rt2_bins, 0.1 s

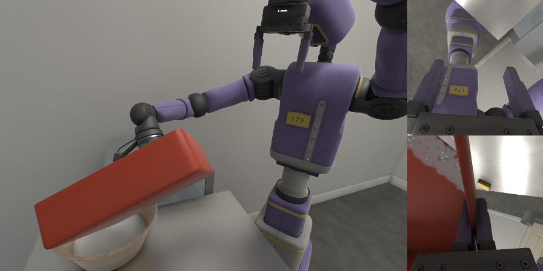R 457 -232 201, 27 63 -73, -76 -32 -56, 3. L 325 -53 471, 0 0 -100, 0 -100 0, 68. Camera 724 60 486, -76 -52 -39, -57 82 4

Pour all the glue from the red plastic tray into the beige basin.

0 129 127 129 136 126 126 255 128 128 128 128 128 128 0
